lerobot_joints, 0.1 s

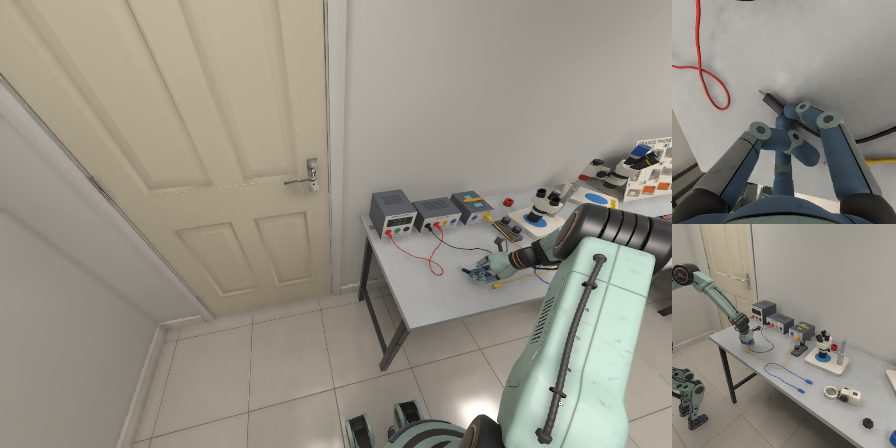R joints 55 56 78 47 54 52, 402 -416 778, 37 31 -87, -67 -57 -49, 14, tips 0 28 100, 9 4 146, -7 3 146. Torso joints 247. Base. Camera 54 192 1498, 70 -16 -70, -22 -98 0
{"j1.pos": 54.6, "j2.pos": 56.3, "j3.pos": 77.7, "j4.pos": 47.1, "j5.pos": 54.2, "j6.pos": 52.1, "grip.pos": 10, "thumb_x.pos": 0.0, "thumb_y.pos": 27.7, "thumb_z.pos": 100.2, "index_x.pos": 8.9, "index_y.pos": 3.6, "index_z.pos": 146.3, "middle_x.pos": -7.3, "middle_y.pos": 2.6, "middle_z.pos": 145.7, "t1.pos": 246.6, "forward.pos": 0.0, "left.pos": 0.0, "turn_left.pos": 0.0}

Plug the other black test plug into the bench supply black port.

{"j1.pos": 54.6, "j2.pos": 56.3, "j3.pos": 77.7, "j4.pos": 47.1, "j5.pos": 54.2, "j6.pos": 52.1, "grip.pos": 0, "thumb_x.pos": 0.0, "thumb_y.pos": 27.0, "thumb_z.pos": 99.0, "index_x.pos": -0.1, "index_y.pos": 2.2, "index_z.pos": 142.8, "middle_x.pos": 2.2, "middle_y.pos": 0.7, "middle_z.pos": 140.7, "t1.pos": 246.6, "forward.pos": 0.1, "left.pos": 0.0, "turn_left.pos": 0.0}
